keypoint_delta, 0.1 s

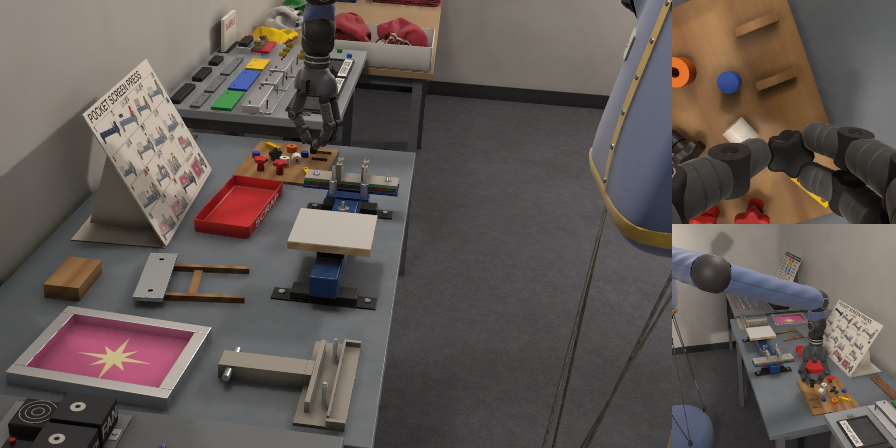R -19 719 2039, -1 100 0, 82 1 -58, 20, tips 0 -20 176, 15 22 178, -15 22 177. Base. Camera 801, 2 42 91, 100 -5 0

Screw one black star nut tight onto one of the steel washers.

R501487471510500484492500513t500517493i500485495m500486496 B500500500
